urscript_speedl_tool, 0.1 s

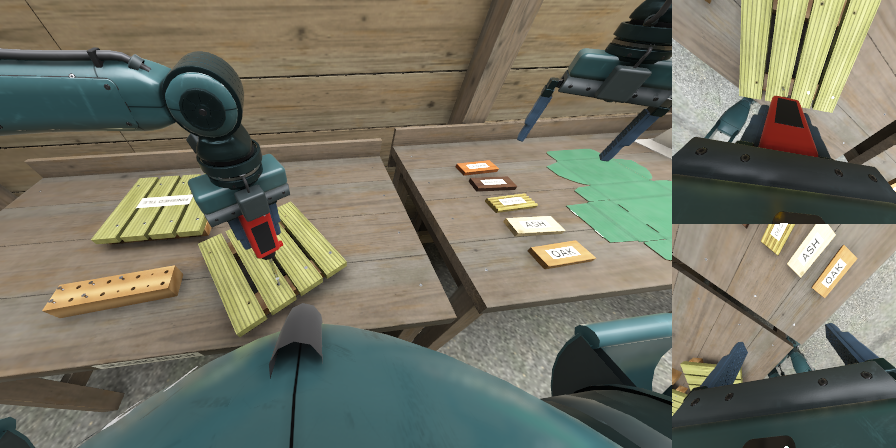R 392 187 364, -1 100 1, 84 1 -54, 110. L -125 283 240, -1 100 2, 82 0 58, 42. Base. Camera 503, 0 73 68, 100 0 0

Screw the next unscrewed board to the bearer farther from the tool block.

speedl(in_tool([0.000, 0.000, 0.000, 0.00, 0.00, 0.00]), a=5) # right
rq_move(0) # right
speedl(in_tool([-0.001, 0.002, 0.038, 0.00, 0.00, 0.00]), a=5) # left
rq_move(181) # left
set_base([0.000, 0.000, 0.00])
